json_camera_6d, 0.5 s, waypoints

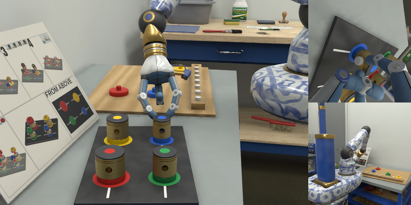R 18 28 912, 9 95 -30, -3 -30 -95, 31, tips 0 29 102, 18 11 147, -18 10 146. Base. Camera 399, 0 -94 -34
{"arm": {"position": [0.018, 0.028, 0.912], "rotation": [0.996, -0.094, -0.002, -0.030, -0.296, -0.955], "gripper": 0.031, "thumb": [0.000, 0.029, 0.102], "index": [0.018, 0.011, 0.147], "middle": [-0.018, 0.010, 0.146]}, "base": [0.000, 0.000, 0.000]}

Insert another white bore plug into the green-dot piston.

{"arm": {"position": [0.028, -0.064, 0.931], "rotation": [0.916, -0.280, -0.286, -0.326, -0.108, -0.939], "gripper": 0.031, "thumb": [0.000, 0.029, 0.102], "index": [0.018, 0.011, 0.147], "middle": [-0.018, 0.010, 0.147]}, "base": [0.000, 0.000, 0.000]}
